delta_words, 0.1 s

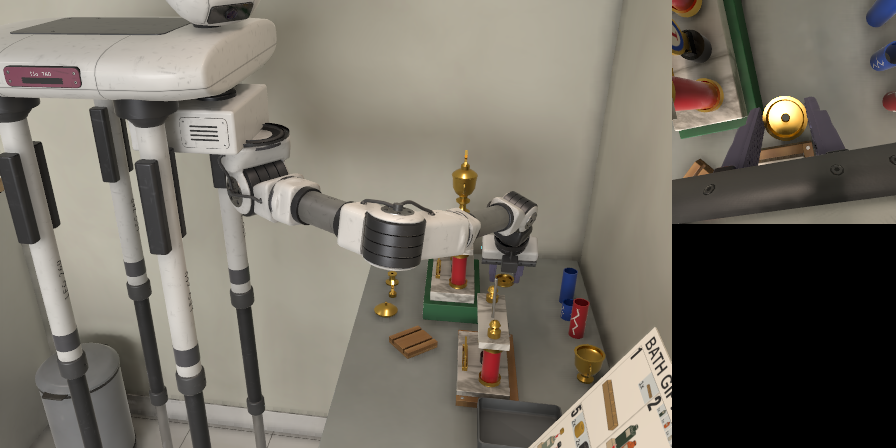R 355 729 1218, 8 90 42, 98 -1 -18, 41. Base. Camera 856, -1 44 90, 100 3 0

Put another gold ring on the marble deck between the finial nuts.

R left 12 up 34 near 31 tipaway 0 close 6 B500500500
